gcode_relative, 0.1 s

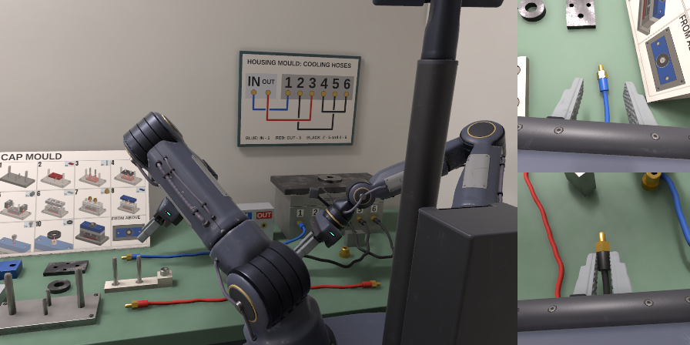R 394 16 60, 16 64 -75, 97 -24 0, 15. L 549 405 81, 13 67 -73, 98 -20 0, 48. Base. Camera -525 389 526, 93 -26 -25, -26 -97 4

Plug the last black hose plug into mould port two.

T1 G91 G1 X5.8 Y-5.8 Z9.5 A-0.2 B0.1 C-4.1 S0.3
